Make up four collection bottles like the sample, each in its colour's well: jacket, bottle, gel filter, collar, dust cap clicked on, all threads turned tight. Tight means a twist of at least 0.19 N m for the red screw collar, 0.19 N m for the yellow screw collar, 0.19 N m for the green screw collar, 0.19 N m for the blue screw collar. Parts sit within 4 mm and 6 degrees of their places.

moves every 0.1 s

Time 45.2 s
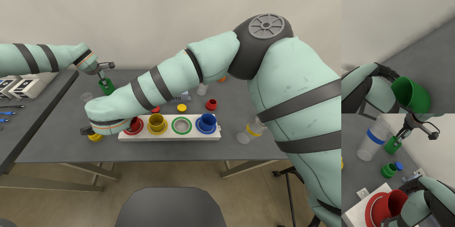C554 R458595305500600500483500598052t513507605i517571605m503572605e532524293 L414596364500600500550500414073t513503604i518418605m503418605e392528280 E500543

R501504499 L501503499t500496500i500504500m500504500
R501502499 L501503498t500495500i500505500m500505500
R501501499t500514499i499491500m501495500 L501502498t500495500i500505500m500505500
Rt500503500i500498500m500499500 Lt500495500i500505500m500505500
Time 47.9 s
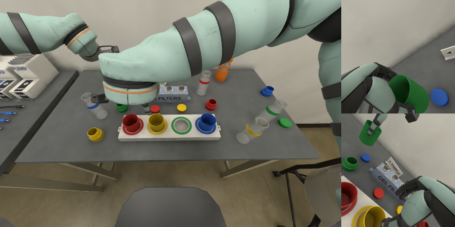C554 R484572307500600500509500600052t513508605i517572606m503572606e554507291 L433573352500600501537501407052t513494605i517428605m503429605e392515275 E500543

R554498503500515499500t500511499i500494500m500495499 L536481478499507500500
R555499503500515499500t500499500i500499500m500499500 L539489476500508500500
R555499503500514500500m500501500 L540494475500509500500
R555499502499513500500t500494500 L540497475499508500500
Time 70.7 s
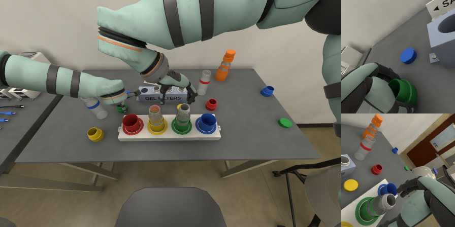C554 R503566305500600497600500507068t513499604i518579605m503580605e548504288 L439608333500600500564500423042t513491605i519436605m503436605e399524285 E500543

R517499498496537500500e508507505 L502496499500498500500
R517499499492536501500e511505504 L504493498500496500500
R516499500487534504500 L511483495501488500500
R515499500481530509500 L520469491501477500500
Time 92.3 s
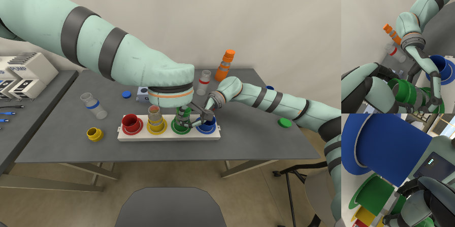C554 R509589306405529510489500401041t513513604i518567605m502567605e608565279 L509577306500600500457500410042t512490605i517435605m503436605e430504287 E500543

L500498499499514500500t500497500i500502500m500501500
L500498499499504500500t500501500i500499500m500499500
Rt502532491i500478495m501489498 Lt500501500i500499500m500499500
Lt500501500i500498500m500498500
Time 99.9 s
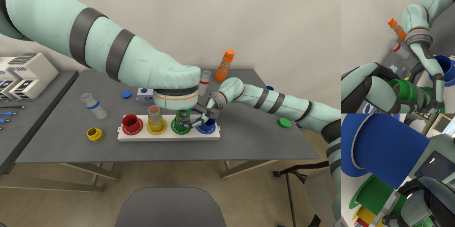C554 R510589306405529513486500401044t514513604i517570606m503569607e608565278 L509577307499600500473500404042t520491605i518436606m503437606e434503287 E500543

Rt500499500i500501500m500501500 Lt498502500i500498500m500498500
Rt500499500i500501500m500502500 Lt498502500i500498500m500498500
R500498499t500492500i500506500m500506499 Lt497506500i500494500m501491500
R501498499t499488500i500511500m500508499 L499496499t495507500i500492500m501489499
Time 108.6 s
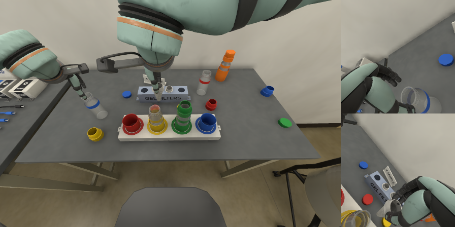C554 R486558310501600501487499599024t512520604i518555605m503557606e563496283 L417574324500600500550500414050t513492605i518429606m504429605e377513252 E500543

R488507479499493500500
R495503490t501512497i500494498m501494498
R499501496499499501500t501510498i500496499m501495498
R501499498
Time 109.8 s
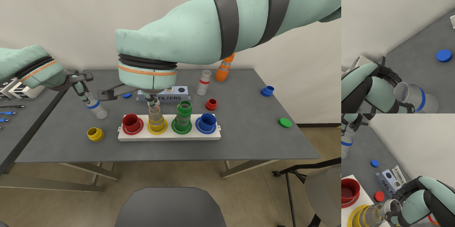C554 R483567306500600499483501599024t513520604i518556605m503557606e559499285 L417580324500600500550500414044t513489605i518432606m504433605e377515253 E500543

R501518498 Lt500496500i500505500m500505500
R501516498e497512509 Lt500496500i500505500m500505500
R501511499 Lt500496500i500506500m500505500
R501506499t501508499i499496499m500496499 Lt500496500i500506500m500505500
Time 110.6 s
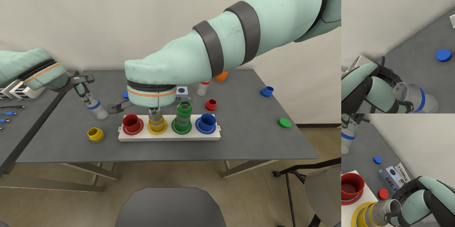C554 R483574306500600499483501598028t513518605i518557605m503559606e558504289 L417582324500600500550500414033t513486605i518439606m504440605e377515254 E500543

Rt500498500i500503500m500503500 Lt501489498i500506498
Rt500495500i500507500m500506500 Lt501490498i499507498m500502499
Ri500507500m500506500 Lt501489498i499508498m500503499
hold
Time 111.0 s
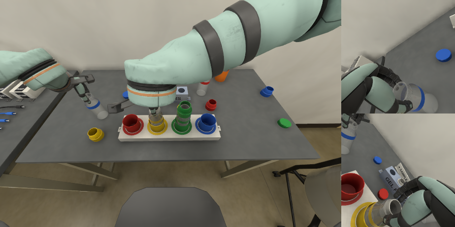C554 R483574306500600499483500598039t513514605i518564605m503565606e558504289 L417582324500600500550500414032t513484604i518439605m504440605e377515254 E500543

hold
R502494499t500497500i500503500m500503500 L501494499t501486497i500510498m500504499
R504487500501502500500t500492500i500509500m500508500 L503489500500501500500t501485497i500511498
R514477503501509500500t500491500 L509478506t501484497m500505499
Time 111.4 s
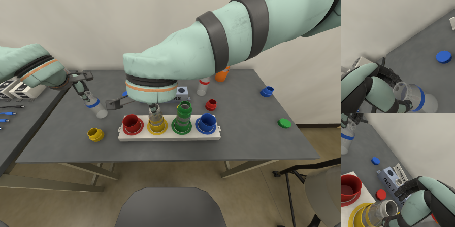C554 R485571306500600500486500599050t512508605i518571606m503571606e558502288 L418579325500600500550500413031t512484604i518440605m503440605e377515253 E500543

R525469507500516500500 L516468512500502500500i499512498
R537473511500522500500 L524464518500503500500
R547483513500527500500 L529465522500504500500t502484496i499512497
R550491513500529500500 L532468524501505501500t502481496i499513497
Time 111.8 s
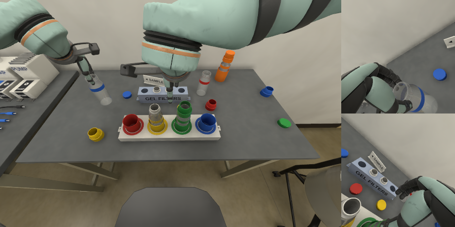C554 R501561312499600500521500598058t512504605i518574605m503574606e567496282 L428564334500600499545499411031t512484604i518440606m503441605e384508260 E500543

R551496513500528499500 L535472525501505500500m500506498
R552499511500527499500 L538482524500506500500i500513496e531488526
R552499509500525499500 L541491523500507500500i500514496e534492528
R553499508500523499500 L544495522501507500500
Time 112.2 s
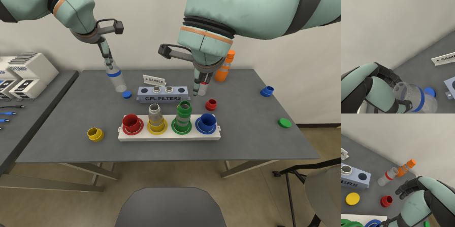C554 R521561316499600500554500584058t512504605i518574605m503574606e578495277 L443557343500600499538499407030t512484604i518440605m503441605e397503271 E500543

R553499507500522499500 L545498520501507500500
R553500506500520499500 L547499516501507500500
R553500504500518499500 L547499512501507499500
R553499503500516499500 L548499507501508499500
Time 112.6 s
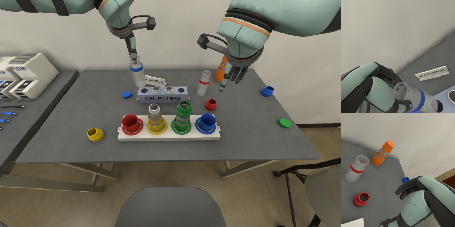C554 R547561320499600500579501562058t512504605i518574605m503574606e590496271 L466557352500600499526499404030t512484604i518440605m503441605e412503281 E500543

R553498502500514499500 L548499503501508500500
R553499500500512499500 L548499497501508500500
R553500498501510499500 L548499492501509499500
R552501497501508499500 L546498487500509499500
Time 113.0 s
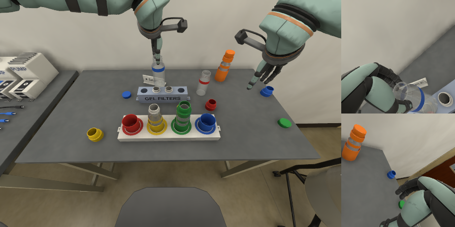C554 R570561320499600500588501548058t512504605i518574605m503574606e604500262 L488557350500600500513500401030t512484604i518440605m503441605e426503286 E500543

R551505496500506499500 L544498481500508500500
R549514495500504499500 L542498477501508500500
R545523494500503499500 L540498473500508499500
R542530494 L537499469500507499500
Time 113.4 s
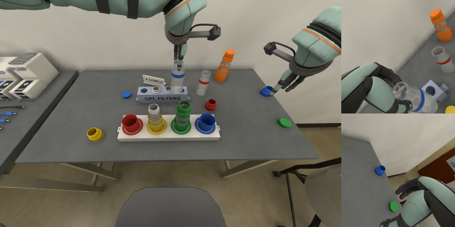C554 R591569319499600500591501542058t512504605i518574605m503574606e615508252 L507557340500600500501500400030t512484604i518440605m503441605e437502287 E500543

R540533493 L535499467500507500500
R538533492500499499500e519527482 L533498465500507500500
R538533491500497499500e517527481 L531498462500506499500
R538534491501496499500e515523478 L529498460500506499500
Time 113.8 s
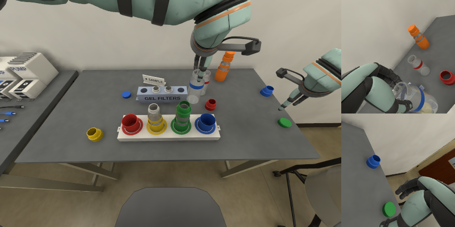C554 R609585315500600499589501545058t512504605i518574605m503574606e624520243 L522557324500600500491500400030t512484604i518440605m503441605e446499285 E500543

R537533490501496499500e511518480 L527498460500506500500
R532534490500496500500 L524499462499505500500
R525533492500496500500 L520501465499505500500
R514523495 L513504476
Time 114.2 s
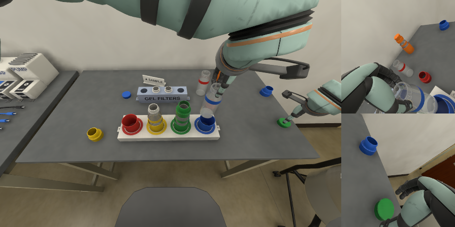C554 R622601312500600499587501550058t512504605i518574605m503574606e627526237 L532558309499600500484500401030t512484604i518440605m503441605e454497282 E500543

R504512498 L506506487500502499500
L501503494
R499499499
hold
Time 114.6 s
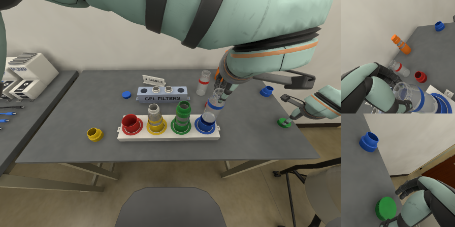C554 R623603312500600499587500550058t512504605i518574605m503574606e627527237 L534560307500600500482500402030t512484604i518440605m503441605e456497281 E500543

hold
R499498499
hold
R497498500 L498499499
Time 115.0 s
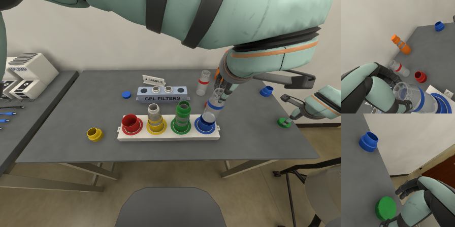C554 R623603312500600499587500550058t512504605i518574605m503574606e627527237 L534560307500600500482500402030t512484604i518440605m503441605e456497282 E500543

R496497500 L497499499
hold
L498498499
hold
hold
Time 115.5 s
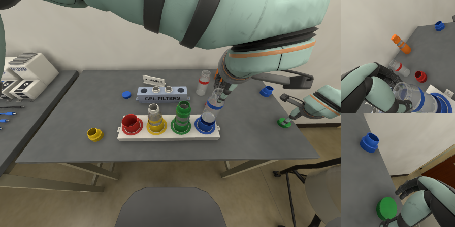C554 R622603312500600500587500550058t512504605i518574605m503574606e627527237 L533560307500600500482500402030t512484604i518440605m503441605e456497282 E500543

R500499500 L499502499
R501500501 L499506498
R501506501 L499513498
R501512501t500501500i500497500m500497500 L499520499
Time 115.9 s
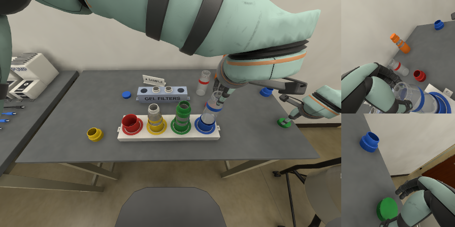C554 R623604313500600500587500550058t512504605i518574605m503574606e627527239 L533562307500600500482500402030t512484604i518440605m503441605e456499283 E500543

R500512500t500503500i500495500m500495500 L499523499
R499507499m500495500 L499523499
R499502499t500503500i500495500m500494500 L499522498
R499499499t500503500i500495500m500494500 L498521498
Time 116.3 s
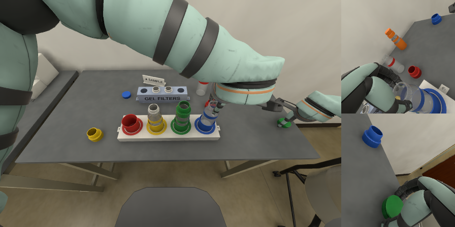C554 R623609313500600499587500550050t513506605i518569605m503568606e627527241 L533574307500600500483500402030t512484604i518440605m503441605e459503285 E500543

Rt500503500i500495500m500494500 L498515499t503481496m501505499
Rt500504500i500495500m500494500 L499508499t502485497i499510498m501504499
Ri500495500m500494500 Lt501495499i500503499m500501499
Rt500499500i500495500m500498499 Lt499500500i500499500m499500500
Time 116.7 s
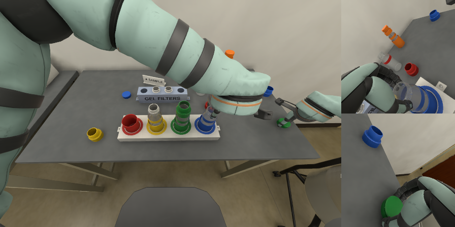C554 R623609313500600500587500550041t513509605i518562605m503562606e627527241 L533579307500600500482500402031t513484604i518440605m504441605e460506287 E500543

Ri500495500 L499498499t500501500i500499500m499499500
Rt500501500i500499500m500498499 Lt500502500i500499500m500498500
Rt501510499i499496499m500495499 Lt500502500i500498500m500497500
Rt501517498i499492498m500494499 Lt500505500i500494500m500494500
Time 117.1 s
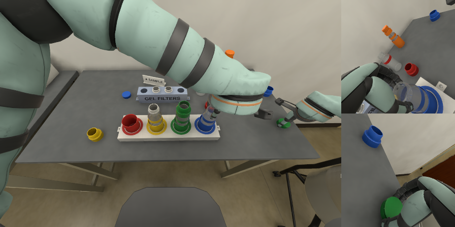C554 R623609313500600499587500550040t513508605i518560605m503560605e627527241 L533579307500600500482500402036t512487604i518437605m503438605e460506287 E500543

Rt501521497i499489497m501492498 Lt500505500i500493500m500493500
Lt500503500
Rt501523496i500486496m501489497 Lt500499500i500499500m501498500
R499495499t502533492i499480494m500486496 L499495499t500504500i499495500m501494500
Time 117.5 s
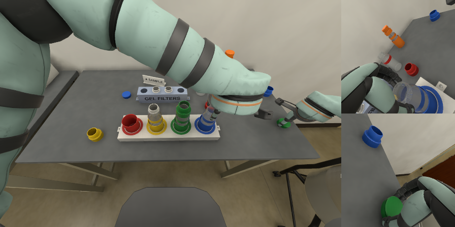C554 R623609313500600499587500550037t513510605i518559605m504560605e627527241 L533579307500600500482500402046t512491604i518431605m503432605e460506287 E500543

R498490499t502534490i499480493m500486495 L499490499t500508500i499492500m500491500
R490479502501498500500t502535490i499480493 L495479499500497500500m500492500
R480468505501496500500 L491466498500493500500
R471463507500494500500 L479463497500485500500
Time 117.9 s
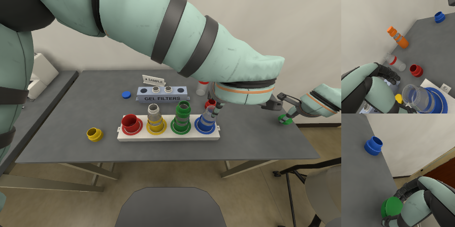C554 R619601315500600500585500553036t513510605i518558605m503559606e627526239 L531570306500600500488500401062t512498605i517424606m503423605e457501284 E500543

R465463508499493500500 L465467496500475500500
R461464508500492500500 L455478496500467500500
R461464508500492500500 L450489496500464501500
R461465507500492500500 L448496495500464501500
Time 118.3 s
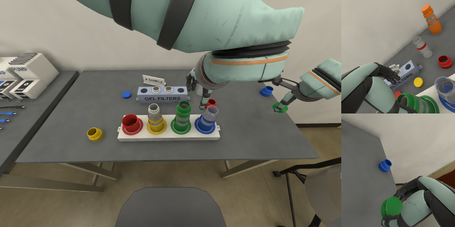C554 R603585319500600500578500562036t513510605i518558605m503559606e625522243 L514561305501600500533500405063t512499604i517423606m503423605e450492278 E500543

R461465506500491500500 L447498495500464501500
R461464505500491500500 L446499495500466501500
R460464503500492500500 L446499495500467501500
R459466502500492500500 L446499495499468501500e472501501
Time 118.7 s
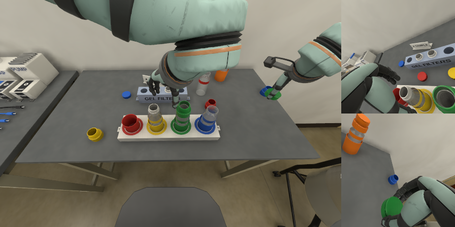C554 R586570321500600500569500572036t513510605i518558605m503559606e621516250 L491561303501600500575500434063t512499604i517423606m503423605e440489276 E500543

R457469501500491500500 L447499495499470501500
R454477500500490500500 L447500495500472501500
R451487498500489500500e479483522 L447500495500473501500
R450494496499489501500t501534490m501486494 L447503495500474501500
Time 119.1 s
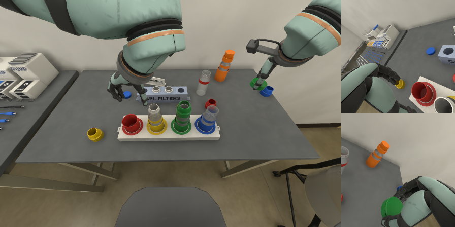C554 R566560322501600500558499582036t513510605i518558605m503559606e613509258 L468561301501600500596499472063t512499604i517423606m503423605e425489274 E500543

R449497495500489501500 L447508495500476501500
R449498493500489501500 L450517496500479501500
R450498491500489500500 L454526496500481501500
R451499489500489500500 L457532496499483501500
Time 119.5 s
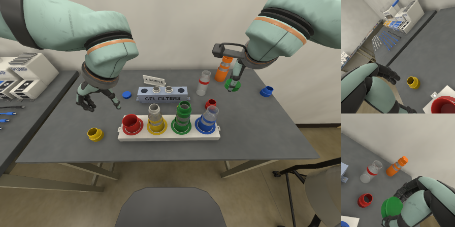C554 R544560319501600500543500590036t513510604i518558605m503559605e602504269 L447568300501600500600499505063t512499604i517423606m503423605e409495273 E500543

R451499488500490501500 L459534496500485501500
R451499486500490501500 L460534495500487501500
R452498484500489501500 L461534495500488500500
R455498483500489501500 L465534496500489500500
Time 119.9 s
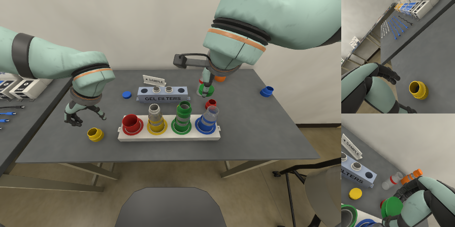C554 R524560314501600500530500595036t513510604i518558605m503559605e587500277 L431582299500600500597500524063t512499604i517423606m503423605e397505272 E500543

R459499483500491501500 L472534496500492501500
R471499487500494501500 L483525498501495501500
R485498492500496501500 L494514499501498500500
R495498496 L500505498
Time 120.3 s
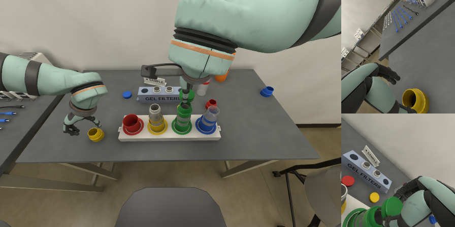C554 R509560308500600500518500598036t513510604i518558605m503559605e578499281 L420596298500600500594500535063t512499604i517423606m503423605e392512273 E500543

hold
L502498499
hold
hold
hold
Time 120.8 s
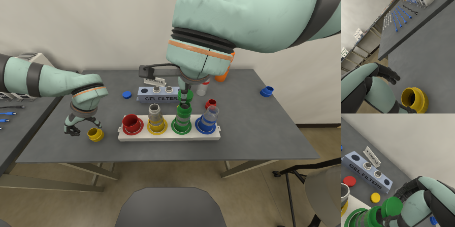C554 R508560308500600500517500598036t513510604i518558605m503559605e577499281 L420597298500600500594500534063t512499604i517423606m503423605e392512273 E500543

R502499499
R503499498 L502498499
hold
hold
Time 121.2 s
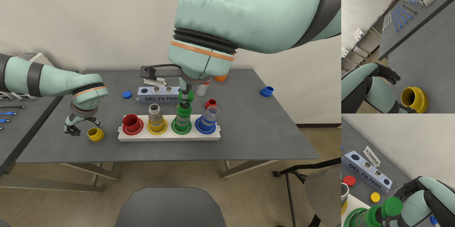C554 R508560307500600500517500598036t513510604i518558605m503559605e577499281 L421597298500600500594500534063t512499604i517423606m503423605e392512273 E500543

hold
R501501498 L501501499
R502505498 L502504498
R502510498 L502510498
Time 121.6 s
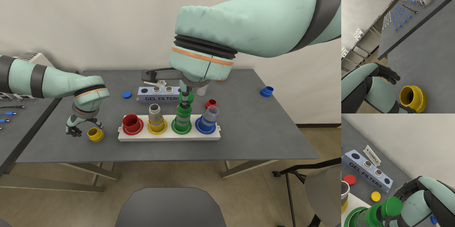C554 R509562307500600500518500598036t513510604i518558605m503559605e578499282 L421599298500600500594500534063t512499604i517423606m503423605e392513274 E500543

R501515499 L502516499
R501518499 L501519499
R501517499 L501518499t500497500i500502500m500503500
R500511499 L501512499t500495500i500504500m500505500
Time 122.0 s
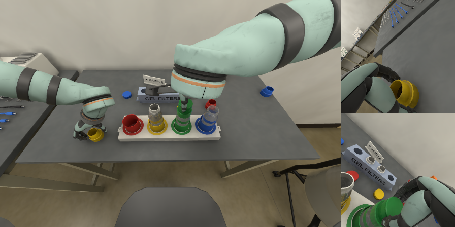C554 R509570307500600500517500598036t513510604i518558605m503559605e576503284 L421607297500600500594500534060t512497604i517424605m503424605e394518278 E500543

R500506499 L500506498m500505500
R501506498t500534490m501485494 Lt500495500i500504500m500505500
R501507498 L501499499t500495500i500504500m500505500
R501509498 Li500504500m500505500
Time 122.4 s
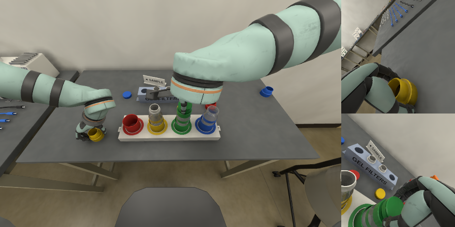C554 R509572307499600501517499598036t512510604i518558605m503559605e576504286 L421608298500600500594500534050t512492604i517429605m504430605e394519279 E500543

R502511499 Lt500496500i500504500m500505500
R502511499499500499500t504534491i499480493m501487496 Lt500496500i501505500m500505500
R502511499 Lt500501500i501505500m499500500
Lt500495500i500503500m500501500
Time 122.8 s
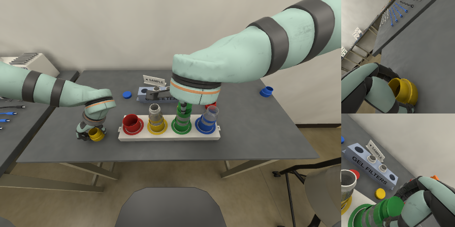C554 R509573308500600501517499598036t511510604i517558605m503559604e575504287 L421609298500600500594500534045t512491605i518433606m503434605e394520280 E500543

R502509498 Lt501481498i499510499m500505499
R502505498 Lt503469493i499517497m501510498
R502500498 Lt503467491i499520495m500511497
R502498498 Lt503467490i499523494m500513496
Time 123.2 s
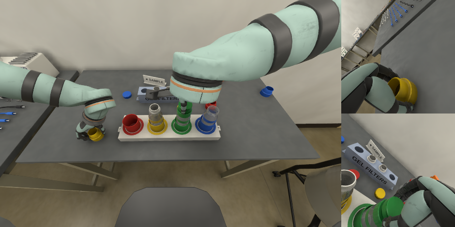C554 R509572307500600500517500598036t512510604i517558605m503559605e575504286 L421608298500600500594500534041t512487605i518433605m503434605e394519279 E500543

R502496498t502527495i500485496m501490498
R501496498t501509499i500495499m500496499 Lm501513497
Rt500499500i499500500m500500499
R501497498t500499500i499501500m500501500
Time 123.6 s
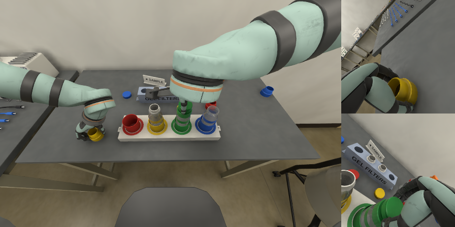C554 R509571307500600500517500598040t512507604i517559605m503560605e575503285 L421608297500600500594500534041t513488605i517433605m503435605e394519279 E500543

Rt499499500i500502500m500502500
Rt500499500i500502500m500502500
Rt500497500i500507500m500507500
Rt500496500i500511500m500510500
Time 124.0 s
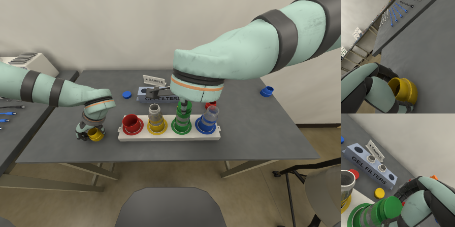C554 R509571307500600500517500598047t512505604i517564605m503565605e576503285 L421608298500600500594500534041t513488605i517433605m503435605e394519279 E500543

Rt500499500
Rt501501500
Rt501502500
Rm501501500
